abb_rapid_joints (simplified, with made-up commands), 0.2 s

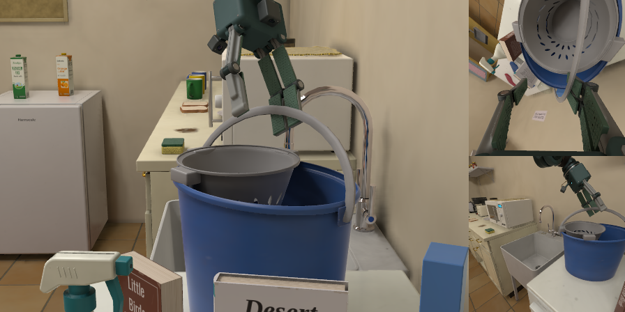R joints 7 34 111 -37 82 46, 978 -302 356, 6 -61 -79, 79 52 -34, 94. Torso joints 176. Camera 837 -1283 518, 9 97 -23, 100 -10 0
MoveAbsJ [7.2,33.5,111.0,-36.9,82.4,46.2], v10, fine, tool0;
g_MoveTo 93.9;
Set_torso [176.4];

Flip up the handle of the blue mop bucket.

MoveAbsJ [8.0,29.7,113.5,-34.9,74.1,49.5], v80, fine, tool0;
g_MoveTo 54.0;
